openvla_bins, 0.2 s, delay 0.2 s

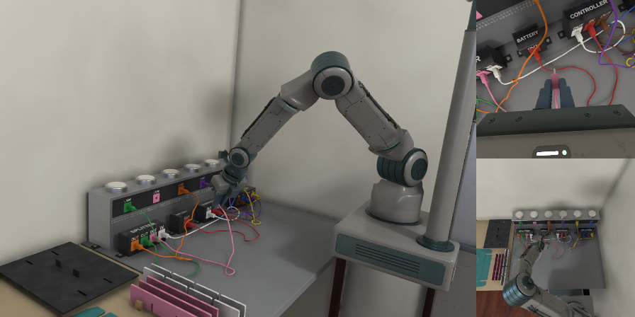R -66 150 1319, -37 73 57, 80 -7 60, 12. Camera 573, 8 -97 -22

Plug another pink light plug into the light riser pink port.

95 126 123 130 109 123 0
